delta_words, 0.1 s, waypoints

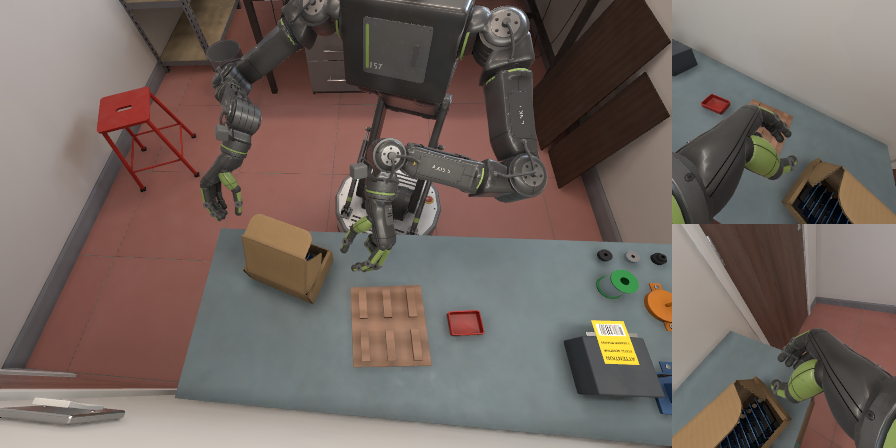R -309 636 373, 20 69 -70, -98 15 -14, 30, tips 15 24 125, 22 70 125, 4 70 125, -12 70 121, -28 72 109. L -17 633 249, -66 68 -34, -57 -16 80, 30, tips 15 -25 124, 24 -69 126, 6 -69 125, -10 -40 66, -21 -40 59. Base. Camera 813, -7 88 46, 100 8 0

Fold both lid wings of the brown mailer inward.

R left 1 close 1t500500500i499500500m500500500r500500500 L left 13 up 1 away 5 tipaway 0 close 1t500500500r500500500l499500499 B500500500
